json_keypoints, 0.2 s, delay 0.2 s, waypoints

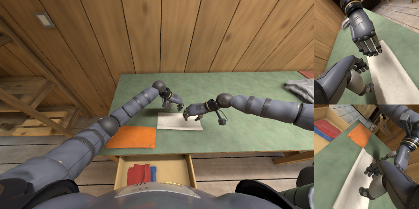R 457 -214 880, 8 -1 -100, 12 99 0, 43, tips 15 18 124, 21 76 126, 4 76 125, -13 76 121, -27 78 109. L 530 -117 879, -2 0 -100, -11 99 0, 44, tips 15 -17 124, 21 -76 125, 4 -76 125, -13 -77 121, -28 -78 109. Base. Head 0 52. Camera 125 0 1452, 62 0 -79, 0 -100 0
{"right": {"points": [447.6, -213.2, 999.4, 452.8, -245.6, 879.7, 460.7, -182.6, 879.9], "thumb": [15.4, 17.7, 124.3], "index": [20.9, 76.2, 125.5], "middle": [4.2, 76.2, 125.5], "ring": [-12.8, 76.5, 121.3], "little": [-27.4, 78.5, 109.4]}, "left": {"points": [532.0, -116.2, 999.3, 526.3, -84.8, 879.3, 533.3, -148.6, 879.4], "thumb": [14.7, -17.2, 124.2], "index": [21.1, -76.4, 125.4], "middle": [3.9, -76.3, 125.1], "ring": [-12.6, -76.7, 121.5], "little": [-27.7, -78.2, 109.5]}, "base": [0.0, 0.0, 0.000], "head": [0.000, 0.907]}

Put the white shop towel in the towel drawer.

{"right": {"points": [426.3, -172.9, 977.3, 436.8, -204.8, 857.8, 438.6, -141.2, 857.9], "thumb": [15.5, 17.5, 124.3], "index": [20.9, 75.9, 125.5], "middle": [4.3, 76.3, 125.4], "ring": [-12.7, 76.5, 121.3], "little": [-27.4, 78.6, 109.4]}, "left": {"points": [532.0, -150.3, 978.1, 530.0, -118.0, 858.2, 530.8, -182.3, 858.1], "thumb": [14.8, -17.0, 124.2], "index": [21.0, -76.5, 125.4], "middle": [3.9, -76.4, 125.0], "ring": [-12.5, -77.2, 121.4], "little": [-27.7, -78.4, 109.5]}, "base": [0.5, 0.0, 0.000]}
